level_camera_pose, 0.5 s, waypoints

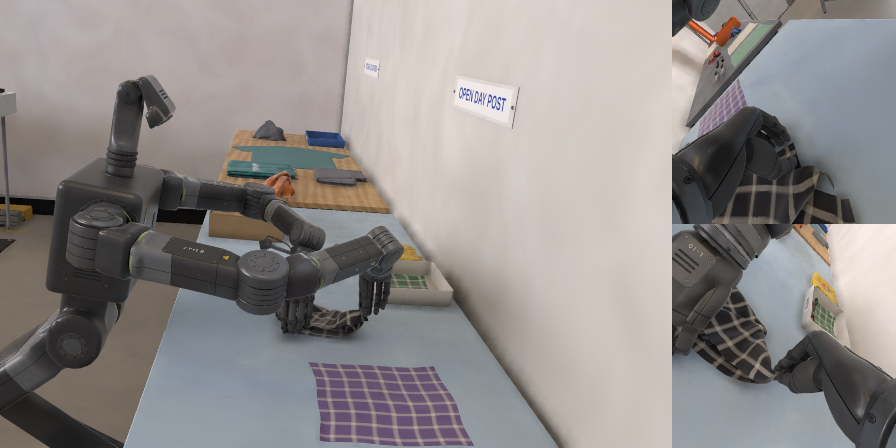R 128 600 1364, 1 100 0, 1 0 100, 0, tips 12 42 124, 22 51 126, 4 49 125, -13 47 122, -27 49 110. L -50 658 1365, 0 100 -1, 8 1 100, 24, tips 15 -27 125, 21 -67 125, 4 -66 125, -13 -67 122, -28 -69 109. Base. Camera 674, 3 28 96, 100 -10 0
R532650591501600500501500600000t500500500i500500500m500500500r500500500l500500500 L487664591500600499508501600024t500500500i500500500m500500500r500500500l500500500 B500500500

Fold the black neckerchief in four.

Rt505516494i498489495m500495498 L487665591500600499507501600025
